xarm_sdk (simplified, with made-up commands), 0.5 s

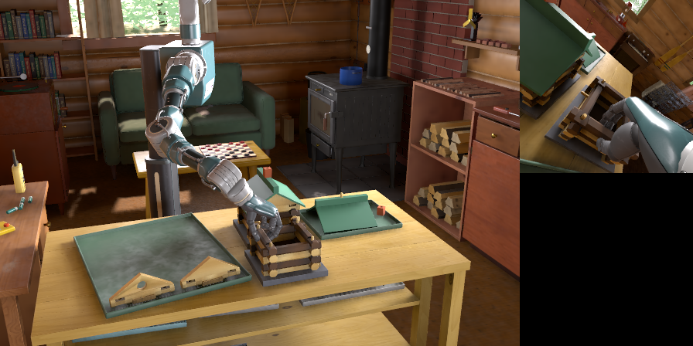R 402 -659 103, 2 -1 -100, 92 40 1, 20, tips 14 29 124, 24 64 125, 6 65 125, -10 43 56, -22 42 51. Base. Camera 612 -2088 810, -14 93 -34, 99 14 -2
arm.set_servo_cartesian([401.7, -658.8, 103.0, 179.4, 1.0, 113.7])
arm.set_gripper_position(179)
arm.move_thumb(14.4, 29.1, 124.4)
arm.move_index(23.9, 64.0, 125.1)
arm.move_middle(6.4, 64.5, 124.8)
arm.move_ring(-9.9, 43.0, 56.1)
arm.move_little(-21.8, 41.9, 50.6)
base.move(0.0, 0.0, 0.0)

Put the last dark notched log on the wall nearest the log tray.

arm.set_servo_cartesian([400.4, -660.1, 113.5, 179.4, 0.8, 112.7])
arm.set_gripper_position(183)
arm.move_thumb(14.3, 29.4, 124.3)
arm.move_index(23.8, 64.3, 125.1)
arm.move_middle(6.4, 64.8, 124.8)
arm.move_ring(-10.0, 42.8, 55.9)
arm.move_little(-21.4, 41.9, 50.5)
